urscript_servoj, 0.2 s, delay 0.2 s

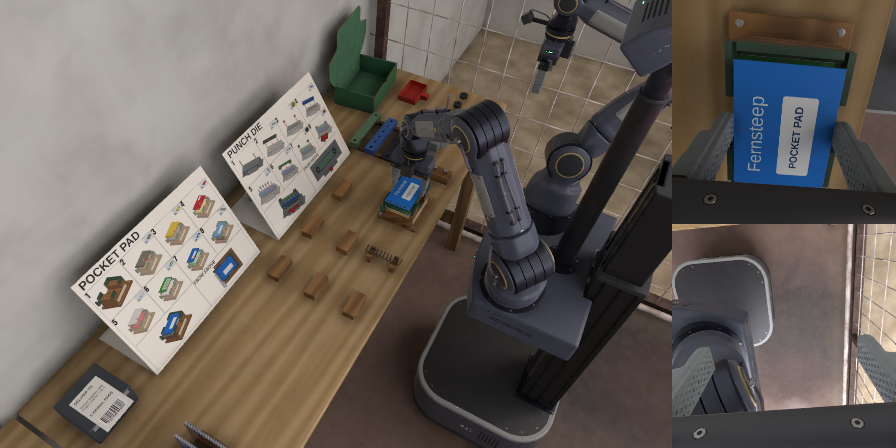R joints -13 -29 -5 105 -23 106 2, 201 -326 353, 0 0 -100, 0 -100 0, 110. L joints -38 41 -7 98 -16 53 132, 421 -8 101, 0 0 -100, -100 0 0, 76. Torso joints 495. Base. Camera 76 1013 1196, 32 -56 -77, -87 -50 0
servoj([-0.2191, -0.5068, -0.0875, 1.8288, -0.4050, 1.8486, 0.0376]) # right
rq_move(0) # right
servoj([-0.6566, 0.7129, -0.1237, 1.7133, -0.2713, 0.9183, 2.3107]) # left
rq_move(80) # left
set_torso([0.495])
set_base([0.000, 0.000, 0.0000])

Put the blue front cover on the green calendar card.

servoj([-0.6521, 0.7287, -0.1269, 1.7203, -0.2734, 0.8949, 2.3105]) # left
rq_move(83) # left
